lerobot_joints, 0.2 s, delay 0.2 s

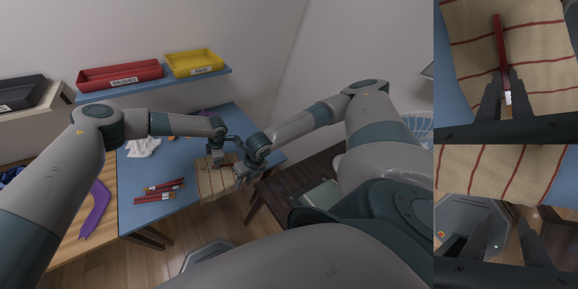R joints 85 59 -118 142 64 -67 85, 350 -251 30, -3 11 -99, 4 -99 -11, 43. L joints 86 -10 -111 83 88 -69 -9, 497 -184 20, 0 0 -100, -97 23 0, 13. Torso joints 708. Base. Head -23 49. Camera 128 -32 649, 60 -25 -76, -38 -92 0
{"right_j1.pos": 84.8, "right_j2.pos": 59.0, "right_j3.pos": -118.4, "right_j4.pos": 141.6, "right_j5.pos": 63.7, "right_j6.pos": -66.6, "right_j7.pos": 84.5, "right_grip.pos": 33, "left_j1.pos": 85.9, "left_j2.pos": -10.2, "left_j3.pos": -111.1, "left_j4.pos": 83.2, "left_j5.pos": 88.0, "left_j6.pos": -69.2, "left_j7.pos": -8.7, "left_grip.pos": 11, "t1.pos": 707.7, "forward.pos": 0.0, "left.pos": 0.0, "turn_left.pos": 0.0, "pan.pos": -22.6, "tilt.pos": 49.2}

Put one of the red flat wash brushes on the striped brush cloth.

{"right_j1.pos": 91.1, "right_j2.pos": 69.5, "right_j3.pos": -117.0, "right_j4.pos": 136.4, "right_j5.pos": 77.3, "right_j6.pos": -65.1, "right_j7.pos": 67.2, "right_grip.pos": 33, "left_j1.pos": 85.9, "left_j2.pos": -10.1, "left_j3.pos": -111.1, "left_j4.pos": 83.2, "left_j5.pos": 88.0, "left_j6.pos": -69.2, "left_j7.pos": -8.7, "left_grip.pos": 7, "t1.pos": 707.7, "forward.pos": 0.0, "left.pos": 0.0, "turn_left.pos": 0.0, "pan.pos": -22.6, "tilt.pos": 49.2}
